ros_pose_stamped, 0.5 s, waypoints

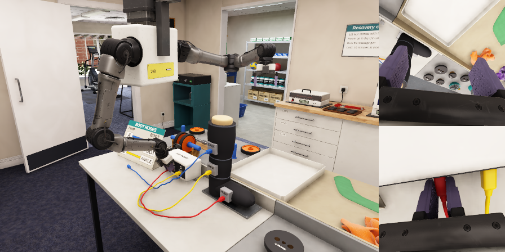R 106 26 861, 13 40 -91, 96 -28 1, 16. L 509 371 1335, 8 -5 -100, 97 24 7, 94. Base. Camera 889 -986 1517, -52 80 -30, 84 54 0
right_pose: {position: {x: 0.1059, y: 0.0255, z: 0.8614}, orientation: {x: -0.781, y: -0.586, z: -0.176, w: 0.127}}
right_gripper: {position: 0.0157}
left_pose: {position: {x: 0.5089, y: 0.3709, z: 1.3346}, orientation: {x: 0.616, y: 0.787, z: 0.005, w: 0.047}}
left_gripper: {position: 0.0940}
base: {forward: 0.0000, left: 0.0000, turn_left: 0.000}

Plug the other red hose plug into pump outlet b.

right_pose: {position: {x: 0.1048, y: 0.0239, z: 0.8615}, orientation: {x: -0.781, y: -0.586, z: -0.175, w: 0.128}}
right_gripper: {position: 0.0267}
left_pose: {position: {x: 0.5087, y: 0.3707, z: 1.3344}, orientation: {x: 0.616, y: 0.787, z: 0.005, w: 0.047}}
base: {forward: -0.0001, left: -0.0003, turn_left: 0.000}
